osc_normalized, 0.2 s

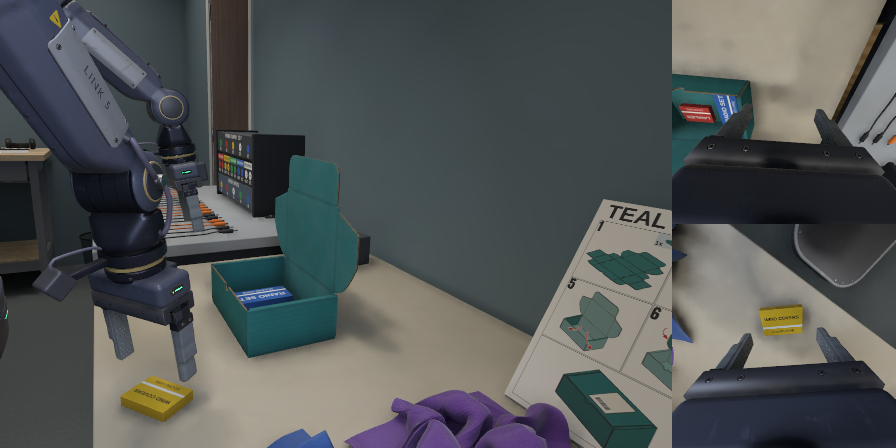R 360 -169 61, 11 8 -99, -61 79 0, 92. L 475 200 147, 17 0 -98, 0 100 0, 91. Base. Camera 321 -686 350, 47 85 -23, 88 -47 4

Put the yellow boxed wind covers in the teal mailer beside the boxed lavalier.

[-0.005, -0.009, -0.137, 0.000, 0.000, 0.000, -0.68, -0.003, 0.002, 0.000, 0.000, 0.000, 0.000, -0.65, 0.000, 0.000, 0.000]
